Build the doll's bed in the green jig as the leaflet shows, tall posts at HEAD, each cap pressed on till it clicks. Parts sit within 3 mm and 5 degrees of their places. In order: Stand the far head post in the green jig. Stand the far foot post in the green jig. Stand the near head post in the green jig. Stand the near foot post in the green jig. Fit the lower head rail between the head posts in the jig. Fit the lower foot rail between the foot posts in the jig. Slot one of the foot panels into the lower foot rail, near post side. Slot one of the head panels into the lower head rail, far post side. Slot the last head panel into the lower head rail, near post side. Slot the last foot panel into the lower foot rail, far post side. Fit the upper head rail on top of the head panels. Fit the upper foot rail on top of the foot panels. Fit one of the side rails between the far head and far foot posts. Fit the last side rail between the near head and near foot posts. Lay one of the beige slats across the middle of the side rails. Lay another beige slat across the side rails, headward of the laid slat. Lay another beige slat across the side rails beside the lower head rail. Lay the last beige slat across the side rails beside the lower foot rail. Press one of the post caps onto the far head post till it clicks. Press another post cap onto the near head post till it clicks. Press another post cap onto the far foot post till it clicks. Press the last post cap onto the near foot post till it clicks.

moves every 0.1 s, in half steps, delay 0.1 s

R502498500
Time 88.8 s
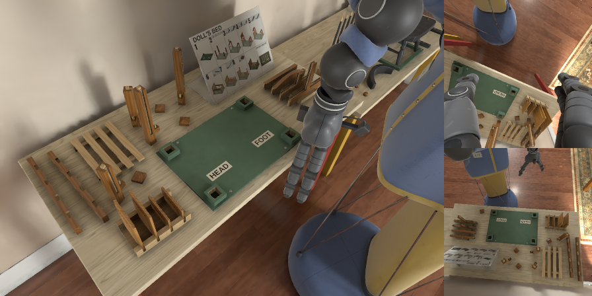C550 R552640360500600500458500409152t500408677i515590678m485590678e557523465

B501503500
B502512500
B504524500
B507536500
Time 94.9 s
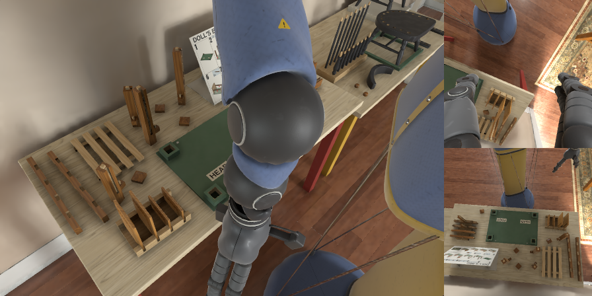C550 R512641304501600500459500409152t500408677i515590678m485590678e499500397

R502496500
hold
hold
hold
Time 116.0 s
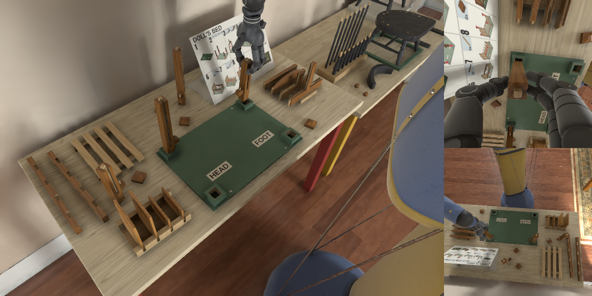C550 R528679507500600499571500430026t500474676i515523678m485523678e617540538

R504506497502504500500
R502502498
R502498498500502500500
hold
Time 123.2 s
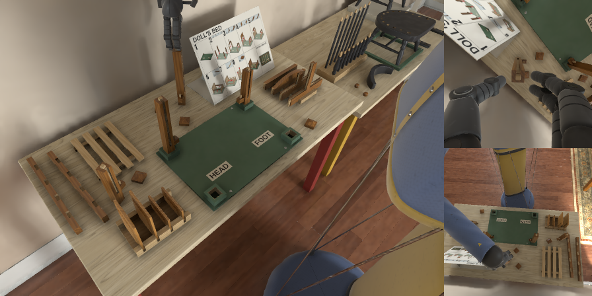C550 R459656512500600500494500400047t500465676i515534678m485534678e562531519

hold
hold
hold
R502520498
R504542497500498502500
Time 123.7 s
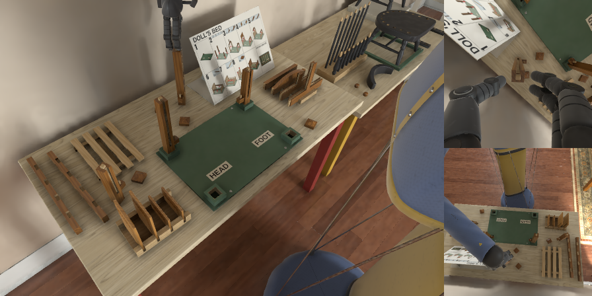C550 R459656512500600500494500400047t500465676i515534678m485534678e562531519

R504552497
R502550498
R499544496
R499532496
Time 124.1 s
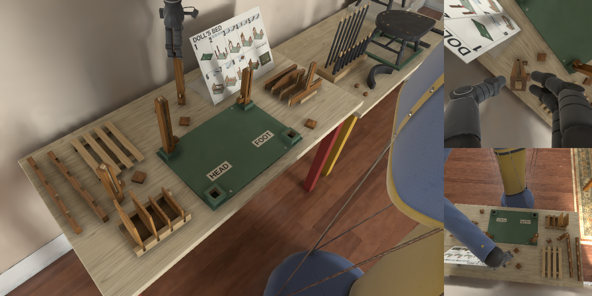C550 R460667512500600500495500400047t500465676i515534678m485534678e561537518

R502514498
hold
R501496496
Rt500503500i500496500m500496500
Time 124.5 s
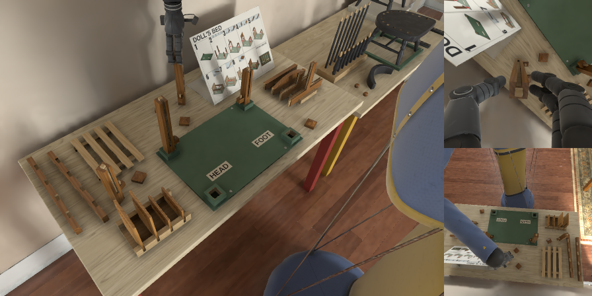C550 R460672512500600500495500400047t500465676i515534678m485534678e560540518

Rt500504500m500495500
Ri500496500
Rt500504500i500496500m500495500
Rt500504500i500496500m500495500
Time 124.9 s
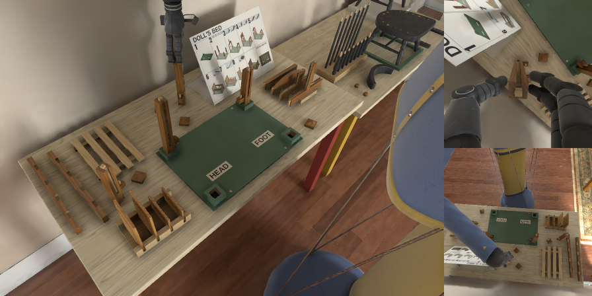C550 R460672512500600500495500400040t500468676i515531678m485530678e560540518

Ri500496500
Rt500504500i500496500m500495500
Ri500496500m500495500
Rt500500501i500496500m500501500
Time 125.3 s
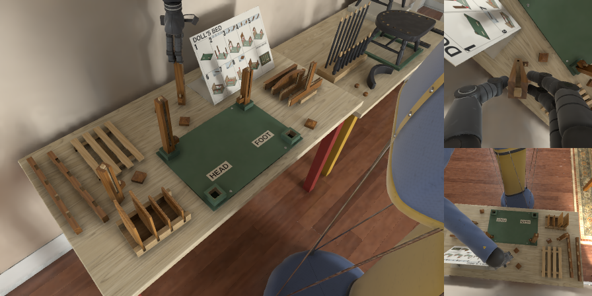C550 R460672512500600500495500400032t500472676i515527678m485526678e560540518

Ri500501500m500499500
Rt500509497i500495498m500493498
Rt500518493i500489496m500486495
R502494498t500523490i500483494m500482493
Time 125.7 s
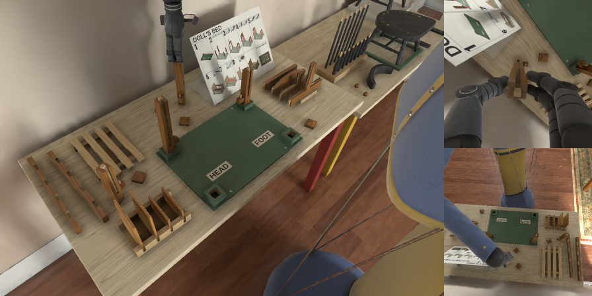C550 R460672512500600500495500400029t500473677i515525678m485524678e560540518

R502482498500496500500t500522492e496492497
R503468494500490500500t500521492m500482494e494480499
R504456487500480500500
R509452477500470500500
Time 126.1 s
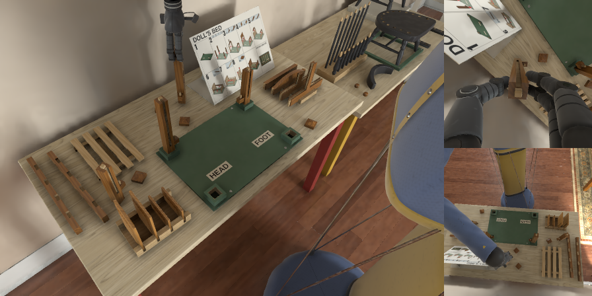C550 R460669512500600500498500400026t500475676i515524677m485523678e560538518

R514456466500464500500
R518464455500462500500
R521470445500462500500
R524474436500462498500
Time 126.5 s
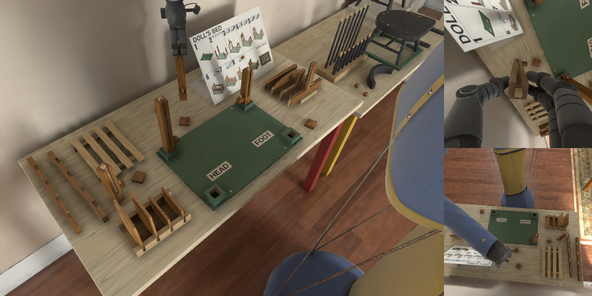C550 R462660505499600500523500403026t500475676i515524677m485523678e563531520

R527478428500462498500
R530482419500462500500e496482497
R533488413500462500500e493484495
R534488409500462500500e493488495
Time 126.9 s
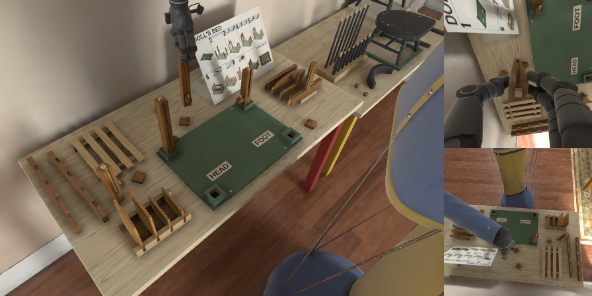C550 R468657490499600500550500414026t500475676i515524677m485523678e564526520

R536492404500462498500
R536492403498464498500
R534494403498464498500
R532494405500462498500
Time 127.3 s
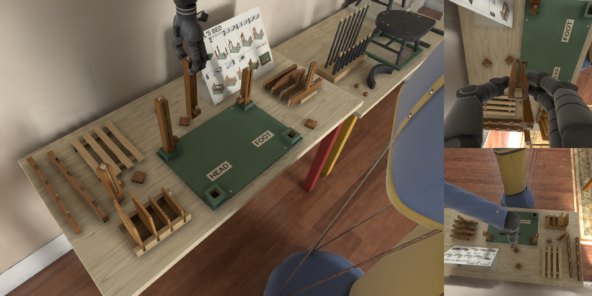C550 R476655471499600500573500431026t500475676i515524677m485523678e563523519

R530494407500462500500e476492485
R528496408498462500500e471490480
R528498410498462498500e467496476
R527498412500462498500
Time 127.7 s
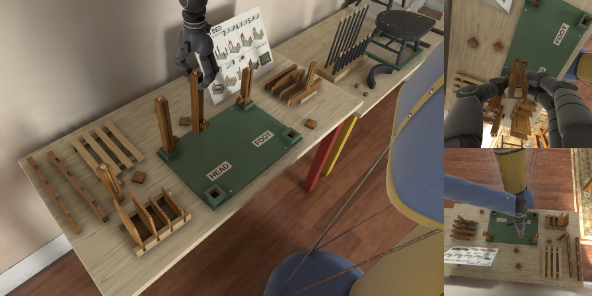C550 R483655451499600500589501455026t500475676i515524677m485523678e557521515

R525498414500464500500
R523500414500464500500
R523500414500462498500
R519500415498462498500
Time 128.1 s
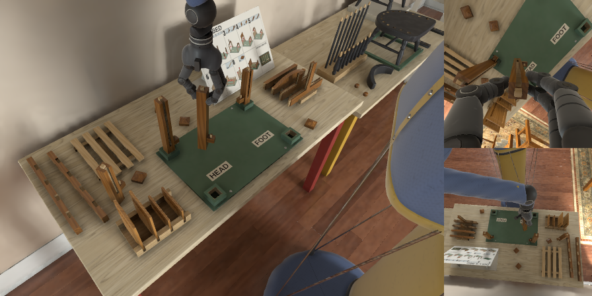C550 R489655432500600500598500482026t500475676i515524677m485523678e548521509

R517502417498462500500e459500465
R518502419500462500500
R518500419500462500500
R520502419500462500500
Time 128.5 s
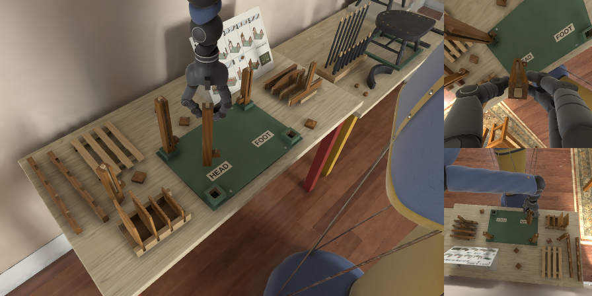C550 R493656415500600500599500511026t500475676i515524677m485523678e538521499

R518502419500464500500
R516502421498464500500
R515504431498462498500e464502456
R513506448500464498500
